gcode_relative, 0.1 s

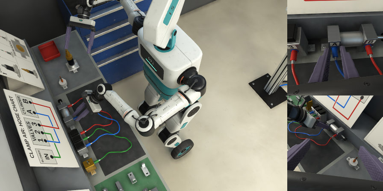R 410 -325 271, 62 53 -58, 64 -76 -1, 120. L 592 -85 54, 71 -17 -68, -9 -99 15, 25. Base. Camera 651 733 1463, -27 -44 -86, -83 56 -2

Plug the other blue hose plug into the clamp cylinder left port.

T2 G91 G1 X-6.1 Y2.8 Z16.7
